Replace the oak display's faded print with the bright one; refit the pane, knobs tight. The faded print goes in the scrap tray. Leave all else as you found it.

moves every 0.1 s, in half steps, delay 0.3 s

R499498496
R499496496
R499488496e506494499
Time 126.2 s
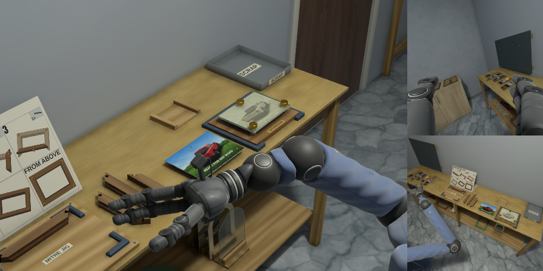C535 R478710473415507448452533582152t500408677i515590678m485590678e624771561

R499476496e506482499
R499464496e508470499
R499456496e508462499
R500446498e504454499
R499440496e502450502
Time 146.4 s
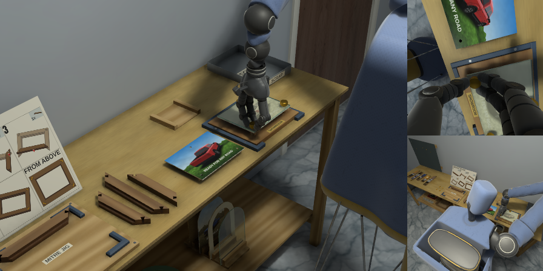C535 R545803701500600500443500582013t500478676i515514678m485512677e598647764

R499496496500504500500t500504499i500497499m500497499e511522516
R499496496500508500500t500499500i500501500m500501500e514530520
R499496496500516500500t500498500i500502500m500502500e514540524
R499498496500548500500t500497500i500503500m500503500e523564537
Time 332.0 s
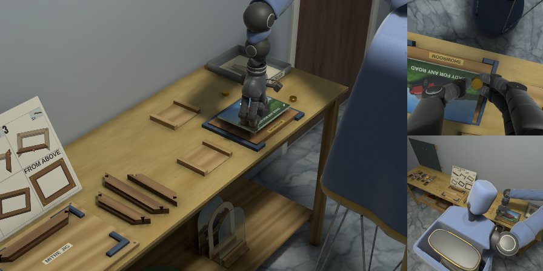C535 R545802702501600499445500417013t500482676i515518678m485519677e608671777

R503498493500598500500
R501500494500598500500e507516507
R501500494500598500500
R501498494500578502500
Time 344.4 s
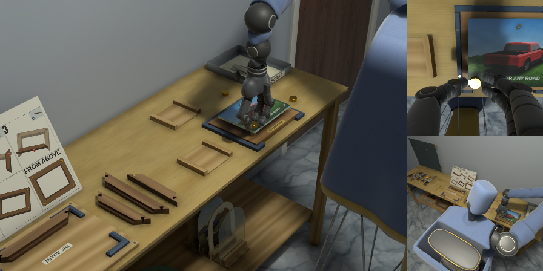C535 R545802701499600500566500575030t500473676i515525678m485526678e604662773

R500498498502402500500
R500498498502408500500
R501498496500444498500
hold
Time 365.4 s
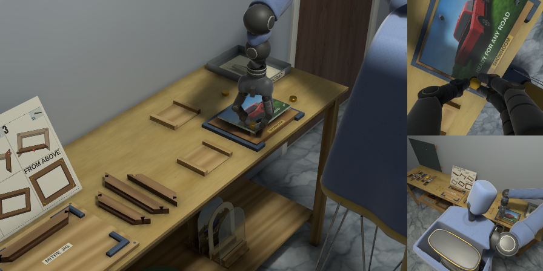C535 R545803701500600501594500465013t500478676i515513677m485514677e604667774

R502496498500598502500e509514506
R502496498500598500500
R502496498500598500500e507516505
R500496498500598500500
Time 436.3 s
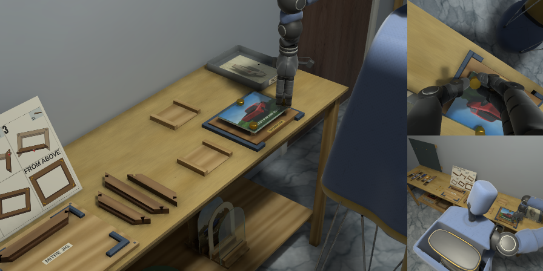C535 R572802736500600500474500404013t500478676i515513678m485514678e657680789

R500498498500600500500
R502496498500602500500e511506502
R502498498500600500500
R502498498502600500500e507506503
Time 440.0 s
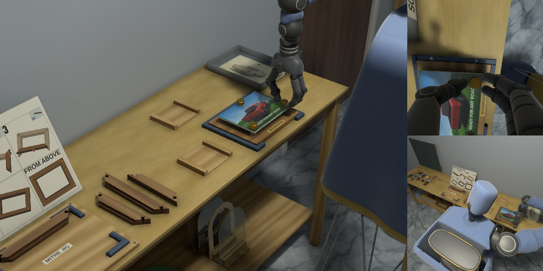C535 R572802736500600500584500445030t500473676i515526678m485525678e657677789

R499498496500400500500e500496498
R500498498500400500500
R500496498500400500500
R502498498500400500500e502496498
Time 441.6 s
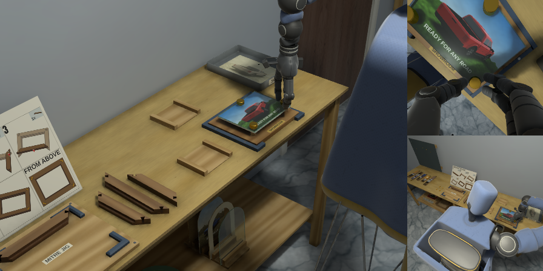C535 R572802736500600499490501599030t500473676i515526678m485525678e656673788

Rt500499500i500495500m500495500
R500498498500502500500t500499500i500495500
R500498498500502500500i500495500m500495500
R502498498500502500500i500495500m500495500
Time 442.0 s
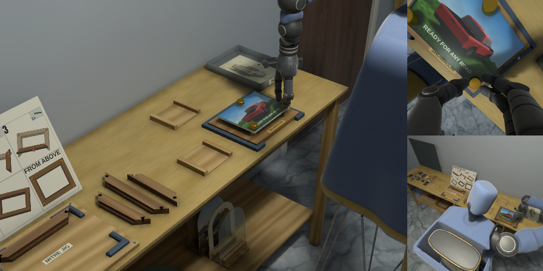C535 R572802736500600500491500600022t500476677i515521678m485521678e656673788

R502498498500502500500t500501500i500499500m500499500
R499498496500504500500t500507498i500495498m500496498
Rt500513496i500491496m500493497
R501498496500508500500t500516494i500488495m500489495
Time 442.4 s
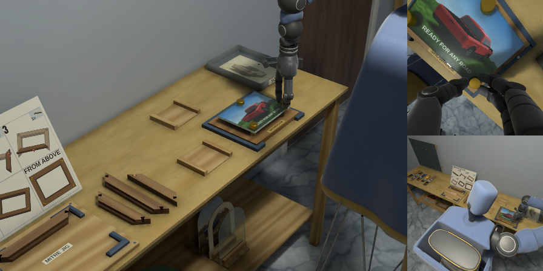C535 R572802736500600500493500600018t500476677i515516679m485516678e656673788

R502496498500542500500e508500501
R500496498500578500500i500487495m500488496
R500496498500596500500t500515494m500489496
R500496498500600500500m500490496e509512503
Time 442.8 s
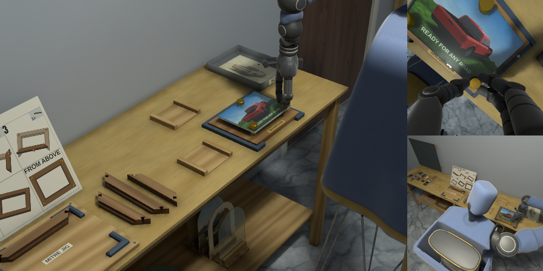C535 R572803736500600500495500600014t500478676i515515678m485515678e656674788

R500496498502600500500
R500496498502600500500e507506503
R500496498500600500500
R502496498500600502500e513508502
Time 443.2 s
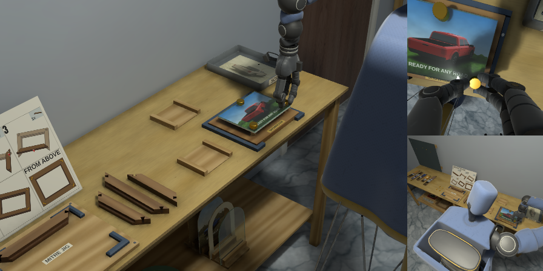C535 R572803736500600499556501583013t500478676i515515678m485514677e656675788

R502496498500602502500
R500496498500602500500
R500496498500600500500e504510501
R502496498500600500500
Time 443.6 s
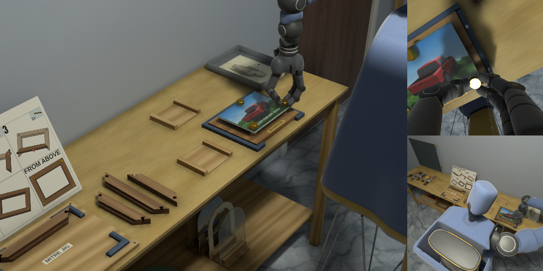C535 R572803736500600500597500525013t500478676i515514678m485514677e657676788

R502496498500600500500e504506499
R502496498500600500500
R502496498502600500500
R502496498500600500500e506508501
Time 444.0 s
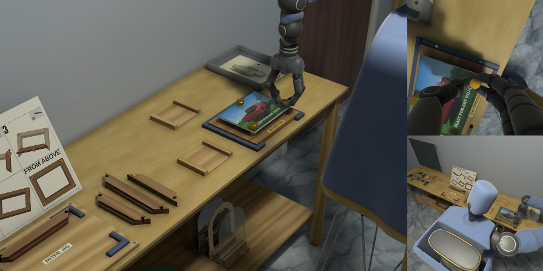C535 R572803736500600500592500462013t500478676i515514678m485514677e657678789

R502496498500600500500
R502496498500600500500
R502496498500600500500e504508499
R502496498500600500500
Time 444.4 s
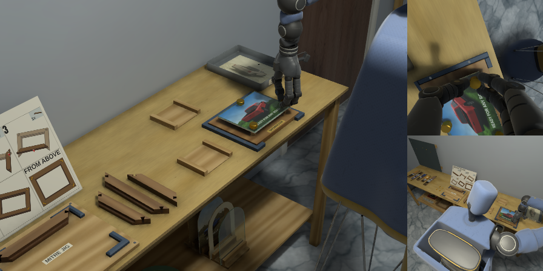C535 R572803736500600500535500406013t500478676i515514678m485514677e657679789

R501496496502600500500
R502496498502600500500e507508503
R501496496500600500500
R501496496500600500500e506506501
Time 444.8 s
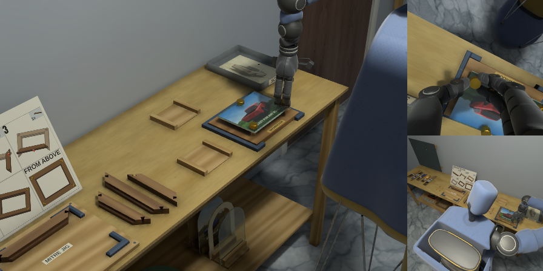C535 R572803736500600500464500407013t500478676i515515678m485514677e658680789

R501496496500600500500
R501496496500600500500e504506499
R501496496500600500500
R501496496500600500500e504506499
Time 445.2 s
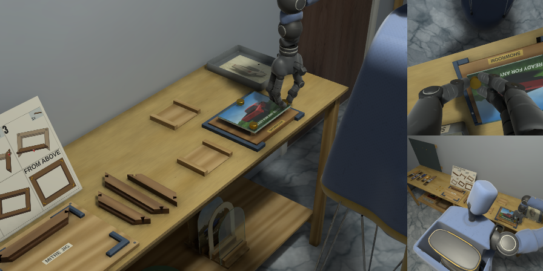C535 R572803736500600500415500447013t500479676i515515678m485514677e658682789

R499496496500600500500
R499496496500590500500
R500496498500556500500
hold
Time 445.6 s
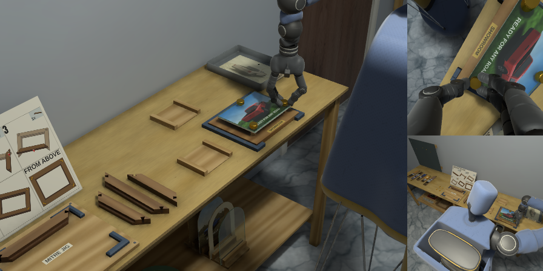C535 R572803736500600500401500517013t500479676i515515678m485514677e658683790

hold
hold
hold
hold
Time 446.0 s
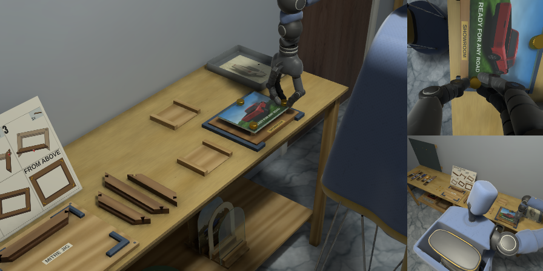C535 R572803736500600499423501564013t500479676i515515678m485514677e659684790

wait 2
R500496498502498500500t500510497i500491497m500493498
R500496498502496500500t500503499i500497499m500498499
R500496498500494500500t500499500i500501500m500501500
R500496498500486500500t500498500i500502500m500502500e504496499
R499496496500454500500t500497500i500503500m500504500
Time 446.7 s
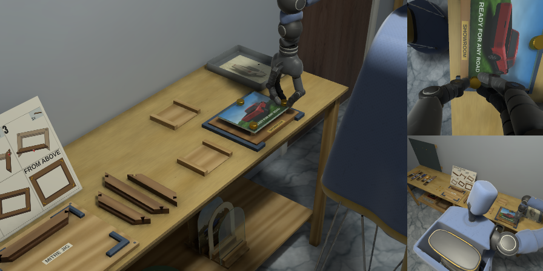C535 R572803736500600500422500563013t500478676i515515678m485514677e659684790

R499496496500420500500t500496500i500505500m500506500e500494498
R502498498500404500500t500494500i500509500m500510500
R502496498500400500500t500497500
R502496498500400500500t500501500m500505501e506496499
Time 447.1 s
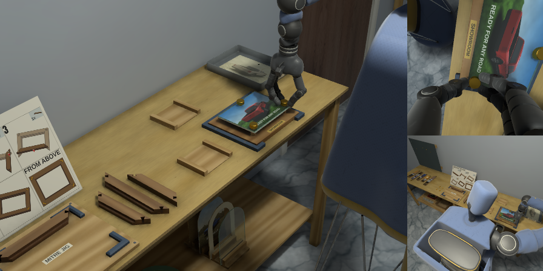C535 R572803736500600500413500550019t500475677i515517679m485516678e658683790

R500496498500400500500i500502500
R499498496500400500500
R499498496500400500500e500496498
R500498498502400500500
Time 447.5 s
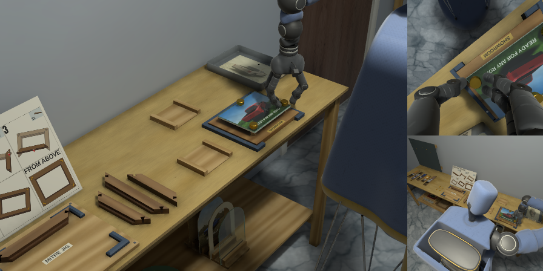C535 R572802736500600500404500472031t500472677i515526679m485526678e658682789

R500496498502400500500
R502498498500400500500e502496498
R500498498500400500500
R500496498500400500500
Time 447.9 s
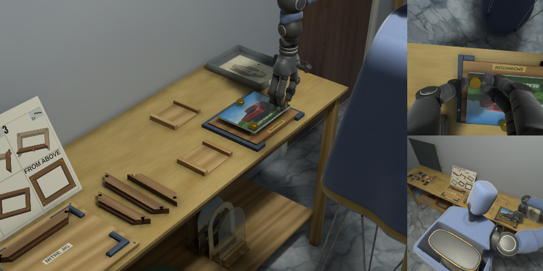C535 R572803736500600500447500415030t500473677i515526679m485526678e658680789

R502496498500400500500e506500499
R502496498500402500500
R499498496500400500500e500494498
R499498496500400500500
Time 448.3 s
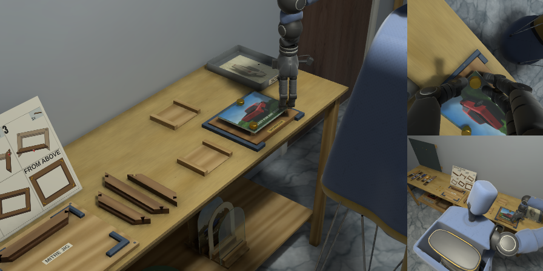C535 R572803736500600500508500400030t500473677i515526679m485526678e658680789

R500496498500400500500
R502498498500402500500e502496498
R502498498500400500500
R500496498502400500500
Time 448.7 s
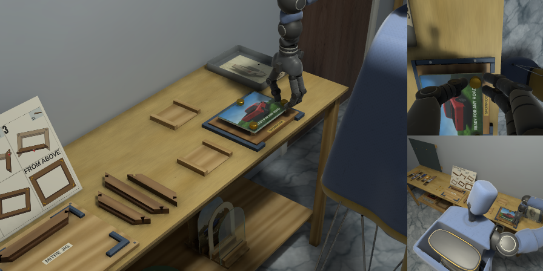C535 R572803736500600500578500437030t500473677i515526679m485526678e657678789

R500496498500400500500e504496499
R499496496500400500500
R502496498500400500500e508494501
R502498498500400500500
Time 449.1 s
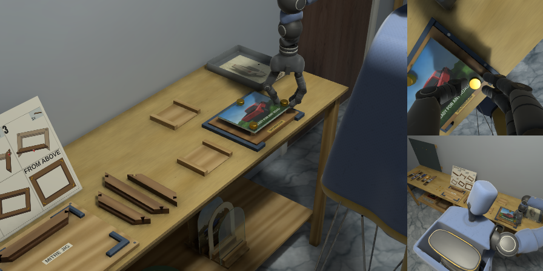C535 R572803736500600500600500496030t500473677i515526679m485526678e657677789

R500498498500400500500e504496499
R499498496500400500500
R499496496500400500500e500494498
R500496498500400500500
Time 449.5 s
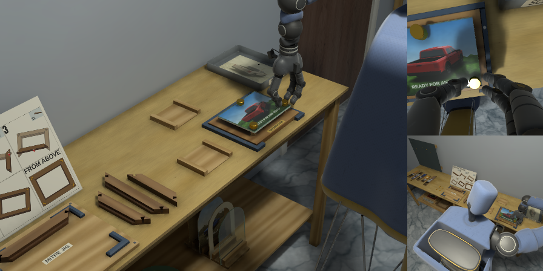C535 R572803736500600500571500570030t500473677i515526679m485526678e656675788

R500496498500410500500
R502498498500446500500
R502498498500480500500
hold
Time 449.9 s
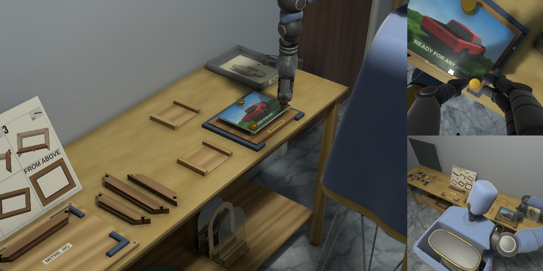C535 R572802736500600500515500599030t500473677i515526679m485526678e656673788

hold
Rt500505500i500494500m500494500
R500498498500502500500
Rt500505500i500494500m500494500
R500496498502504500500t500499500i500494500m500494500
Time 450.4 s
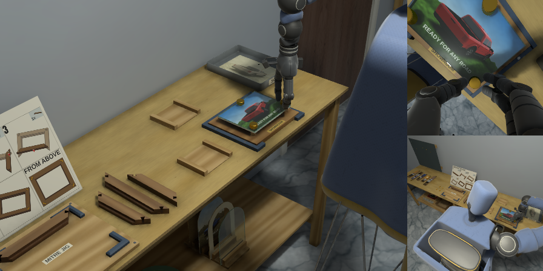C535 R572803736500600499491501600030t500473677i515526679m485526678e656674788

Rt500499500i500494500m500494500
R500498498500502500500i500494499m500494499
R500498498500502500500i500494499m500494499
Rt500502499i500499499m500499499
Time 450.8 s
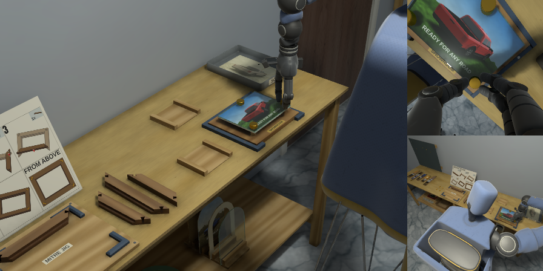C535 R572802736500600500493500600020t500475677i515518679m485518679e656674788

R501498496500502500500t500508497i500496498m500496498
R501498496500504500500t500514496i500492497m500492497e504496499
Rt500517494i500488495m500488495e504498499
R499496496500508500500m500488495
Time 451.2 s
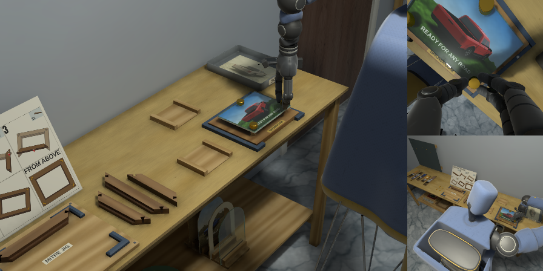C535 R572803736500600500494500600017t500475677i515514678m485514678e656674788

R500496498500542500500m500488495
R502496498500578500500e509508503
R502496498500596502500
R500496498500600502500i500489496
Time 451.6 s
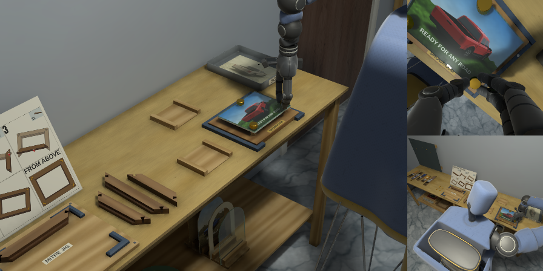C535 R572803736500600500501500600014t500478676i515514678m485514678e655673788

R500496498500602500500e506508501
R500496498500600500500
R499496496500600500500
R500496498500600500500e506510501
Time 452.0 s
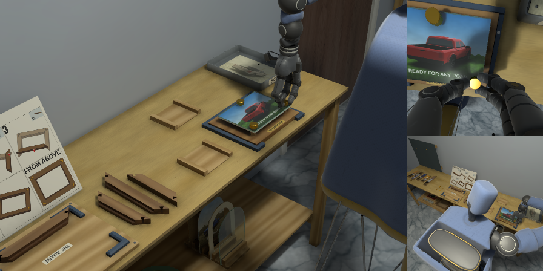C535 R572803736500600500557501582013t500478676i515514677m485514678e657675788

R500496498500600500500
R499496496502600500500
R500496498502600500500e507506503
R500496498500600500500
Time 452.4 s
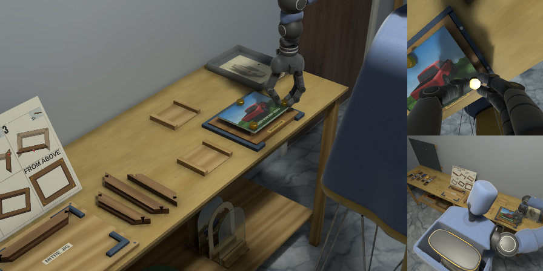C535 R572803736500600499597500523013t500478676i515513678m485514678e657676789

R500496498500600500500e509508503
R500496498500600500500
R500496498502602502500e509508503
R500496498502602502500
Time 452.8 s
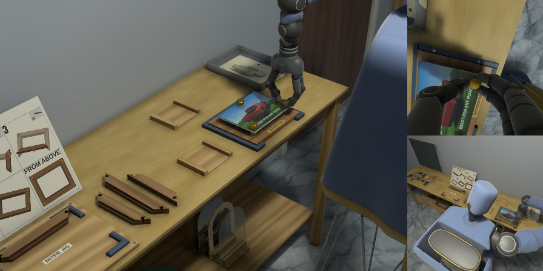C535 R572803736500600500584500445013t500478676i515513678m485514678e657677789

R500496498500600500500e506506501
R500496498500600500500
R500496498500600500500
R500496498500600500500e504508499
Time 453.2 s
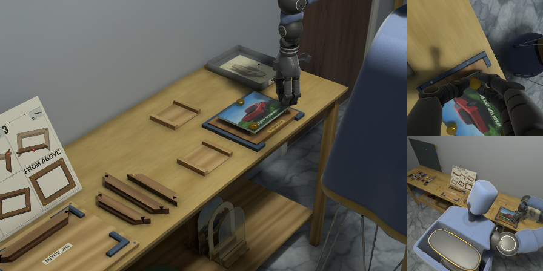C535 R572803736500600500525500403013t500478676i515513678m485514678e657679789

R500496498500600500500
R500496498502600500500e504506501
R500496498502600500500
R500496498500600500500e506506501
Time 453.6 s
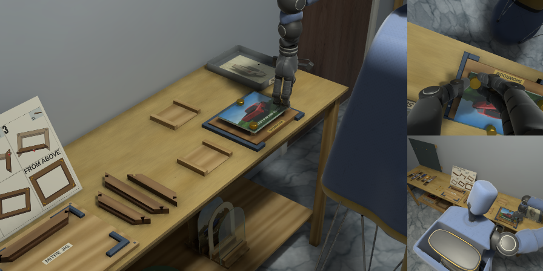C535 R572803736500600500455500411013t500478676i515514678m485514678e658680789

R500496498500600502500
R500496498502600500500
R500496498500600500500e504508499
R500496498500600500500
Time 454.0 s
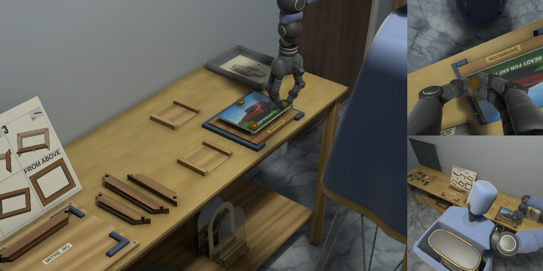C535 R572803736500600500407500464013t500478676i515514678m485514678e658682789

R502496498500600500500e513506502
R502496498500590500500
R502496498502556500500
hold
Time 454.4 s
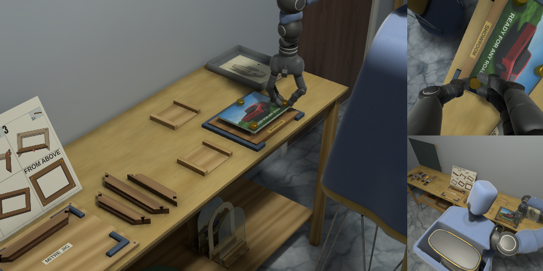C535 R572803736500600500406500535013t500478676i515513678m485514678e658683790

hold
Rt500514495
R502496498500498500500t500507498i500495498m500494498
R502496498500496500500t500499500i500501500m500501500
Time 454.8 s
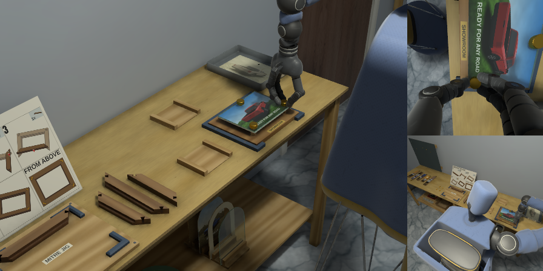C535 R572803736500600500423500564013t500478676i515514678m485514678e658684790

R502496498500492500500t500498500i500502500m500502500
R502498498500484500500t500497500i500503500m500503500
R500498498500454500500t500497500i500503500m500503500e504496499
R500498498500422500500t500494500i500510500m500509500
R500496498500406500500t500497500i500510500
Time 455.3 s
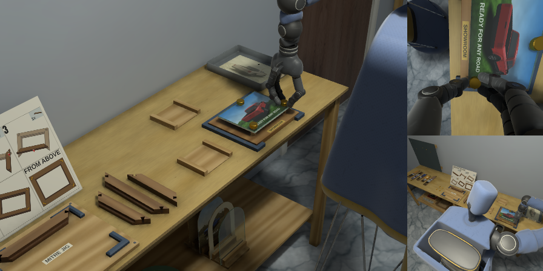C535 R572803736500600500421500561018t500476677i515516678m485516678e658684790

R500496498500404500500t500500499i500507500e504496499
R500496498500402500500t500502500
R499496496502402500500
R501498496502402500500e498496498
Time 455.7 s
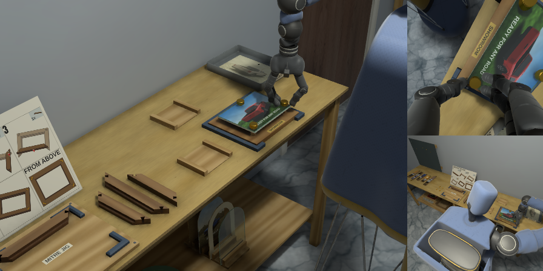C535 R572803736500600500401500510031t500471677i515525678m485524678e659683790

R499498496500402500500
R500496498500402500500
R502498498500402500500e506496499
R502498498500402500500
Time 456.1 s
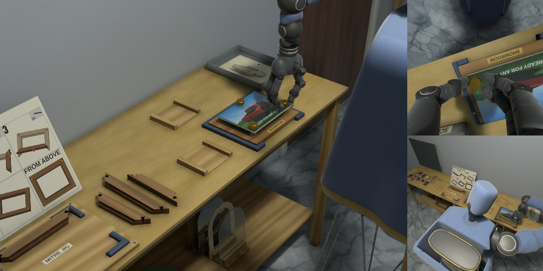C535 R572803736500600500418500442030t500473677i515526678m485526678e658682789

R500496498500402500500
R500496498502402500500e502496500
R500498498502402500500
R499498496500404500500e500494498
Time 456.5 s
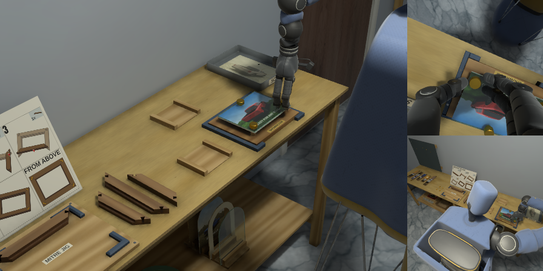C535 R572803736500600500476500403030t500473677i515526678m485526678e658680789

R502498498500402500500
R500496498500402500500
R502496498500402500500e504496497
R499496496500402500500
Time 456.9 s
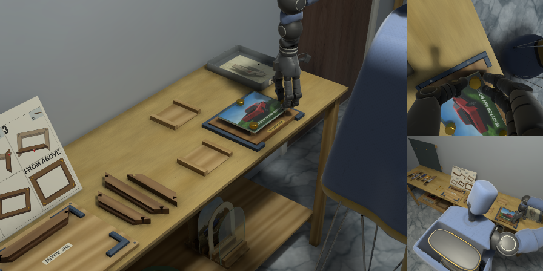C535 R572803736500600500537500407030t500473677i515526678m485526678e657679789

R499496496502404500500
R500498498502402500500e504496501
R502498498500402500500
R502496498500402500500e506494499
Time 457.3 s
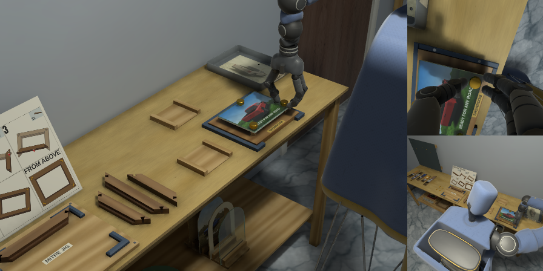C535 R572803736500600500592500462030t500473677i515526678m485526678e657677789

R500496498500404500500
R500496498500402500500
R502498498500402500500e502498498
R502498498500402500500
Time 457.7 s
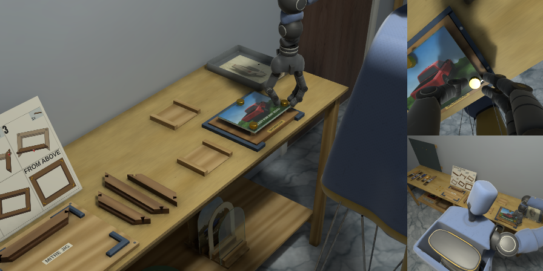C535 R572803736500600500595500531030t500473677i515526678m485526678e657676788

R499498496500402500500
R499498496500402500500e500494498
R500496498500402500500
R500496498502402500500
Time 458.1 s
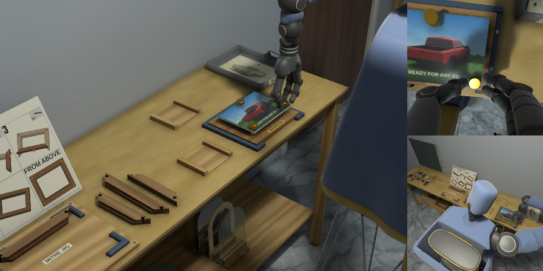C535 R572803736500600500551501586030t500473677i515526678m485526678e657675788

R502498498502404500500e502496500
R502498498500434500500
R500496498500472500500
hold
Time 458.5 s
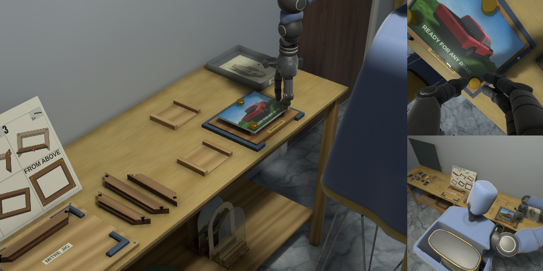C535 R572803736500600500483500598030t500473677i515526678m485526678e656673788

hold
R499498496500502500500t500503500i500497500m500498500
Rt500505500i500495500m500495500
R499496496500502500500t500505500i500495500
R500496498500504500500t500501500i500495500m500495500
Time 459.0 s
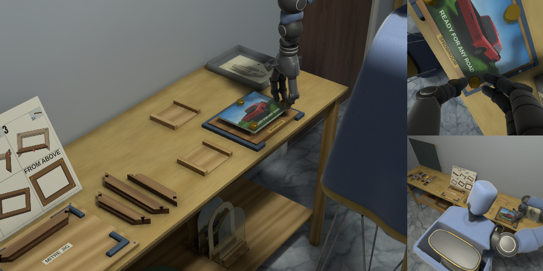C535 R572803736500600500462500593030t500473677i515526678m485526678e655672788

Ri500495500m500495500
R500498498500502500500i500495500m500495500
R502498498500502500500i500495500m500495500
Ri500495500m500495500
